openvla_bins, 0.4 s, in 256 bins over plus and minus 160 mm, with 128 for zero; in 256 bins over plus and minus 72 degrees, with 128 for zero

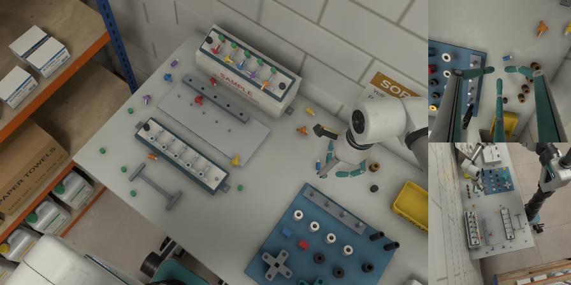R 303 72 1001, -2 40 91, 81 -53 25, 28, tips 0 -21 199, 18 10 199, -17 10 199. Base. Camera 1006, 0 -38 -92

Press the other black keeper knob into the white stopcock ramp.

194 148 130 128 128 129 41 128 128 128 128 128 128 128 128 128 128 128 128
